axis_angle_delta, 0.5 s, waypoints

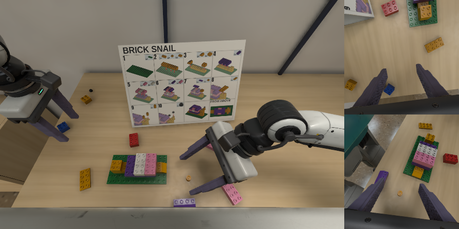R 253 -50 86, -14 56 -82, 97 24 0, 85. L 380 320 129, 0 0 -100, -100 0 0, 71. Base. Head 0 54. Camera 143 0 522, 58 0 -81, 0 -100 0

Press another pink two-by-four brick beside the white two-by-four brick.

right position: -3.3 -13.5 -3.0; rotation: -0.02 -0.02 1.00 13.0
left position: 0.0 0.0 0.0; rotation: 0.48 0.51 0.72 0.1
base: 0.0 0.0 0.0
